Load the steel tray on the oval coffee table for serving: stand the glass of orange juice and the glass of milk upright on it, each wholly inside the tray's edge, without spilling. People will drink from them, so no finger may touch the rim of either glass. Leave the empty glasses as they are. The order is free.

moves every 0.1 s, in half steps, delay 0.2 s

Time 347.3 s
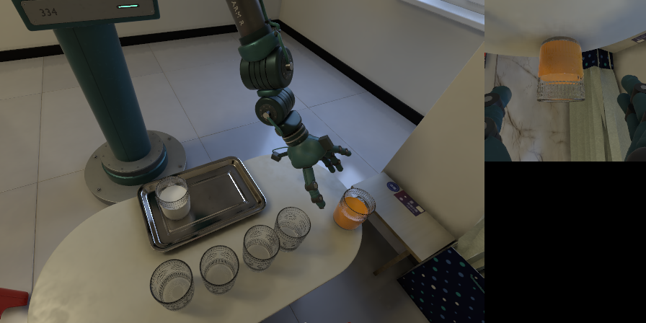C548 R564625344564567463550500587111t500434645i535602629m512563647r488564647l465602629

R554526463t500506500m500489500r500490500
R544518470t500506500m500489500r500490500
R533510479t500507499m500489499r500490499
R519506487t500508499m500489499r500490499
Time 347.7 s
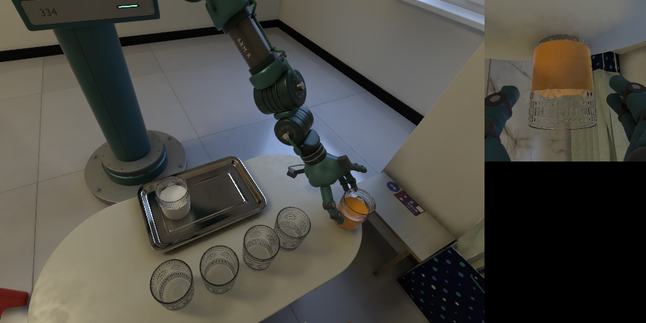C548 R575631336564567463550500587091t500442645i535602629m512551647r488552647l465602629

R509502494t500508500m500489500r500489500
Rt500509499m500495500r500495500
Rt500510500m500500501r500495500
Rt500502500m500497500
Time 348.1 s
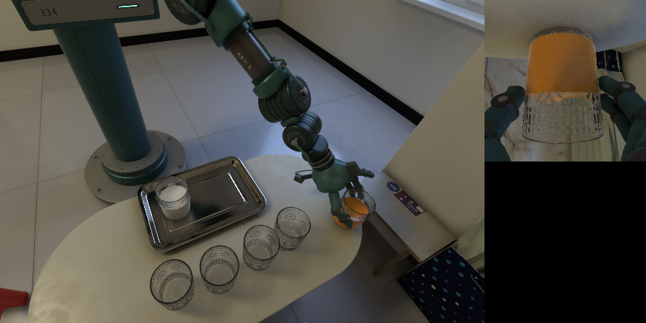C548 R579633334564567463550500587073t500449645i535602629m512539646r488540647l465602629

Rt500512500i500496504m500487499r500488499l500496504
Rt500523498i500494505m500478496r500480497l500494505
Rt500527496i500494505m500477495r500478495l500494505
Rt500529496i500494505m500476495r500476495l500494505
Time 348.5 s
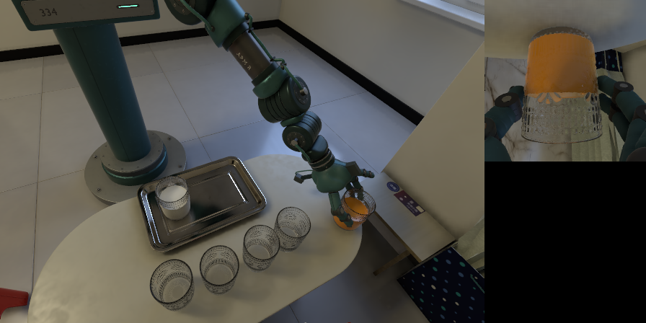C548 R579633334564567463550500587069t500451644i535601630m512538647r488538647l465601630

Rt500530496i500494505l500494505
R500496500i500493505l500493505
R500486500i500494504l500494504
R496468502
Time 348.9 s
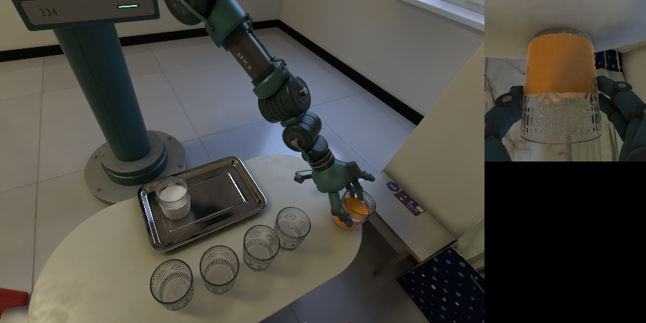C548 R579633334564567463550500587068t500451644i535594636m512537647r488537647l465594636

R489444504i500495503l500495503
R473436510500502500500
R449448519i500495503l500495503
R429462529
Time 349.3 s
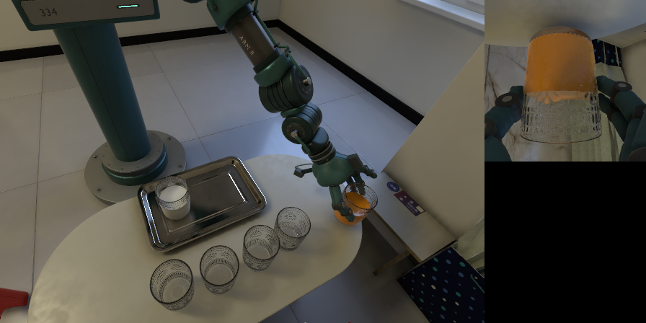C548 R577625335564567462550500586068t500451644i535588641m512537647r488537647l465588641

R411480536500502500500
R400492541
R398500541502504501500
R397498539
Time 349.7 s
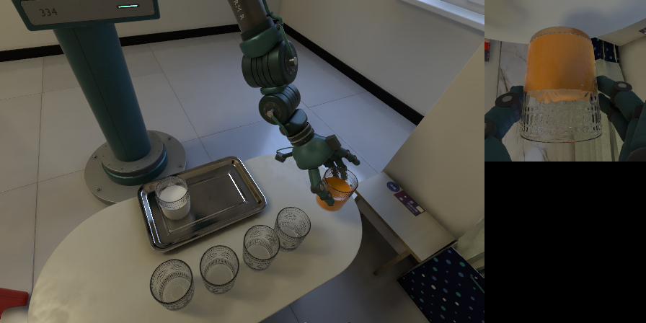C548 R561619341564567461552500586068t500451644i535584643m512537647r488537647l465584643

R395500535500504500500
R393500528500506500500
R392500522500508500500
R390500518499508502500
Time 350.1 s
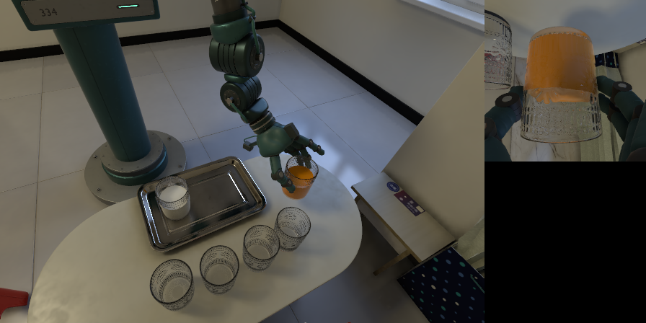C548 R539619349563567460554500584068t500451644i535584643m512537647r488537647l465584643

R391500517499508502500
R391502517500508500500
R397506516500508500500
R409514512500508500500
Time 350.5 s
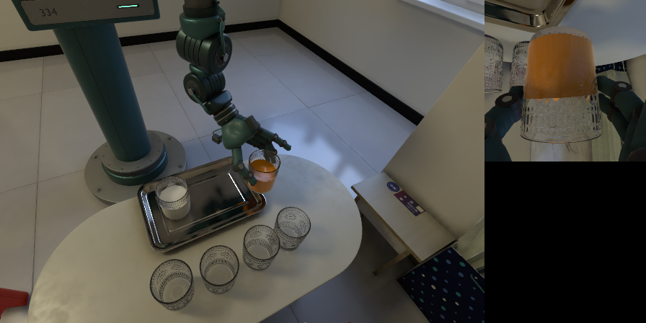C548 R516619352560567456559500581068t500451644i535584643m512537647r488537647l465584643

R433526510500508500500
R455532507
R478528503
R492520501
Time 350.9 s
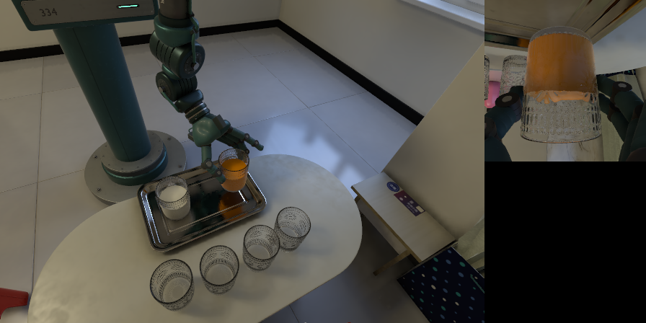C548 R499623355558567453563500578068t500451644i535584643m512537647r488537647l465584643

R499510502
R500502500
hold
hold
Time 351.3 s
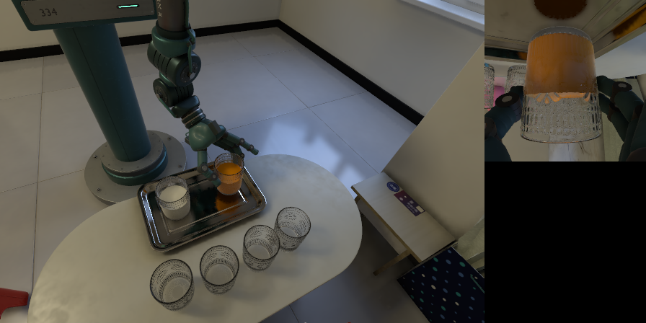C548 R497627355558567453563500578068t500451644i535584643m512537647r488537647l465584643

R500500500
R500508500
R500518500
R500522500
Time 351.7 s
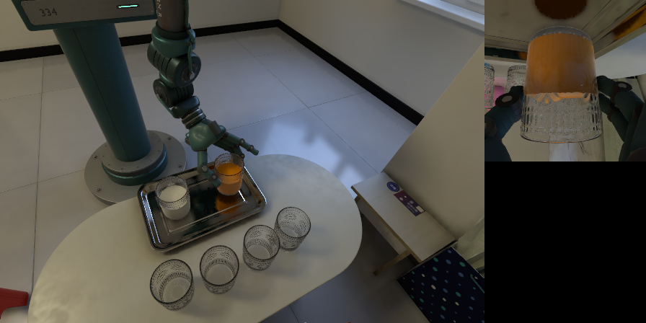C548 R497627355558567453563500578068t500451644i535584643m512537647r488537647l465584643

R499520502
R499514502
R500508500
hold
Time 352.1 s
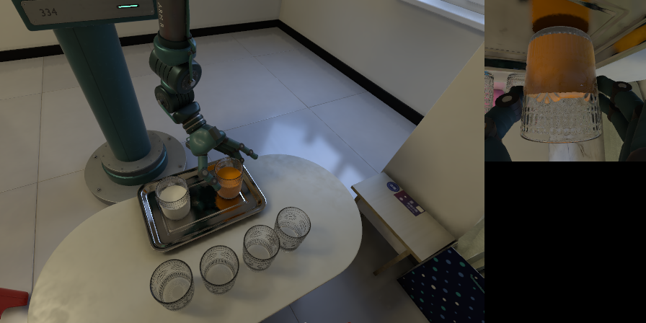C548 R497631355558567453563500578068t500451644i535584643m512537647r488537647l465584643

hold
R499504502t500523498i500499500m500482497r500482497l500499500
Rt500508500m500494499r500494499
R497504500t500499500i500501500m500501500r500501500l500501500
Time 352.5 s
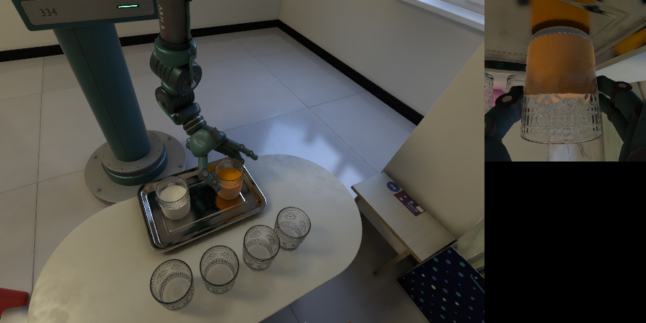C548 R498632355558567453563500578068t500451644i535584643m512537647r488537647l465584643

Ri500501500l500501500
Rt500499500
Rt500499500m500501500r500501500
Rt500497500m500503500r500502500
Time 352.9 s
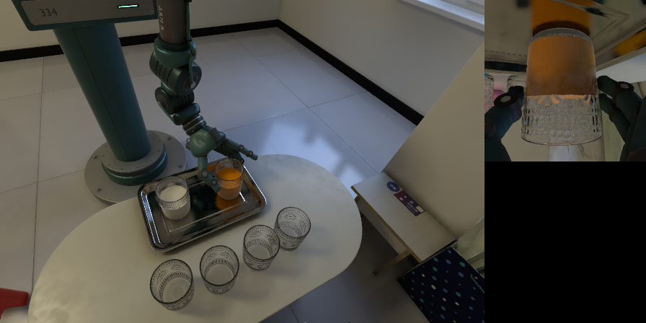C548 R497632355558567453563500578071t500450644i535584643m512539647r488540647l465584643

R499500502t500493500i500506496m500509500r500509500l500506496
R492496507t500490500i500509494m500514500r500513500l500509494
R484488515t500489500i500510493m500515500r500514500l500510493
R467474528502502504500t500489500i500511492m500514500r500513500l500511492
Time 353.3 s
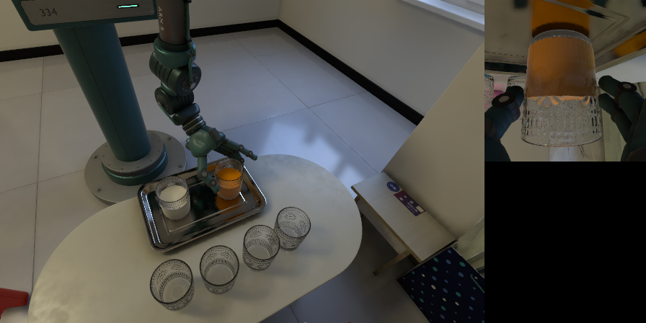C548 R497632355558567453563500578080t500446644i535586642m512544647r488544647l465586642

R453464540505502506500t500490500i500511492r500509500l500511492
R443450547507500508500t500494500
R438442551508500509500t500498500i500504496l500504496
R441434546507500510500t500501500i500502498l500502498
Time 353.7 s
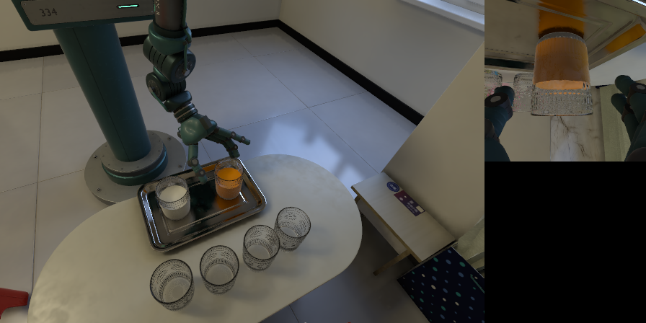C548 R489626362555570454564500577106t500435645i535600632m512559647r488559647l465600632

R449432542506500509500t500502500i500503497l500503497
R461438533505500506500t500502500i500503498l500503498
R469448525505500506500
R479464515504500505500i500503497l500503497
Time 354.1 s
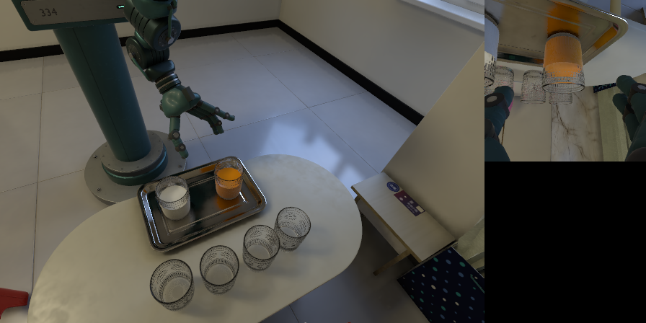C548 R477613372551575458564500577106t500436645i535600632m512560647r488560647l465600632

R488478509i500502498l500502498
R494492505502500501500
R499498502
hold
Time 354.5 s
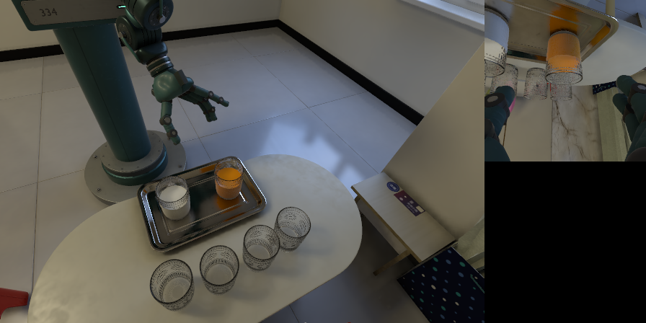C548 R473606375549577460564500577105t500437645i535602629m512560647r488560647l465602629

hold
hold
hold
hold
